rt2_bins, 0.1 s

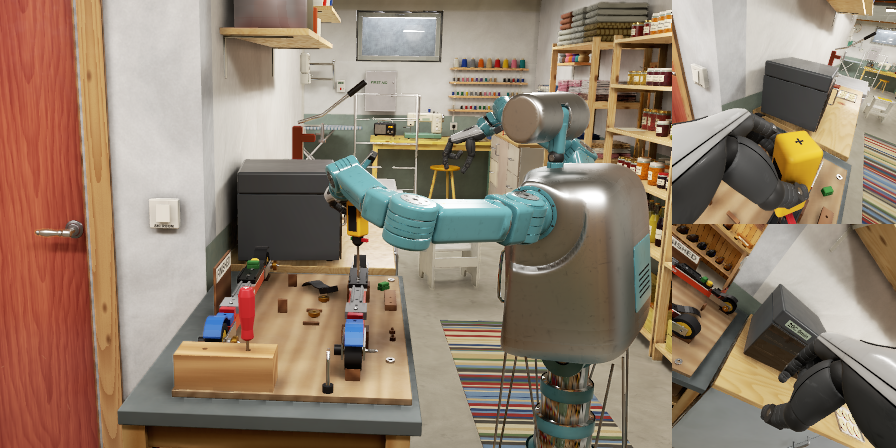R 459 -308 1218, 17 5 -98, 95 26 18, 21, tips 15 22 125, 15 72 126, 6 44 74. L 495 207 1160, -13 -75 -65, -99 15 2, 37, tips 15 -18 125, 24 -70 125, 7 -69 126. Base. Camera -410 1676 1495, 54 -82 -21, -84 -55 1

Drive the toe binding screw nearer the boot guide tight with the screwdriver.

0 128 128 128 128 128 128 198 128 128 128 128 128 128 128 128 128 128 128 128 128 128 128 197 128 128 128 128 128 128 128 128 128 128 128 128
